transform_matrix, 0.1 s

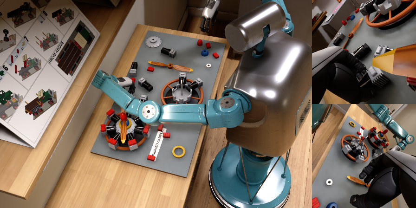R 420 -197 215, -1 1 -100, 7 100 1, 38, tips 15 20 124, 21 73 126, 4 74 126. L 610 243 50, 0 0 -100, 20 98 0, 27, tips 15 -26 124, 21 -68 125, 4 -68 125. Base. Camera -181 997 1427, 38 -46 -81, -83 -56 -7
right matrix: -0.998 0.066 -0.006 0.420 0.066 0.998 0.007 -0.197 0.007 0.006 -1.000 0.215; gripper: 0.038; thumb: 0.015 0.020 0.124; index: 0.021 0.073 0.126; middle: 0.004 0.074 0.126
left matrix: -0.980 0.197 0.000 0.610 0.197 0.980 0.004 0.243 0.001 0.004 -1.000 0.050; gripper: 0.027; thumb: 0.015 -0.026 0.124; index: 0.021 -0.068 0.125; middle: 0.004 -0.068 0.125
base: 0.000 0.000 0.000

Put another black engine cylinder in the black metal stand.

right matrix: -0.998 0.066 -0.006 0.420 0.066 0.998 0.007 -0.197 0.006 0.006 -1.000 0.215; index: 0.021 0.072 0.126; middle: 0.004 0.073 0.125
left matrix: -0.969 0.248 -0.003 0.582 0.248 0.969 -0.004 0.234 0.002 -0.005 -1.000 0.089; gripper: 0.012; thumb: 0.016 -0.045 0.118; index: 0.020 -0.054 0.121; middle: 0.004 -0.061 0.122
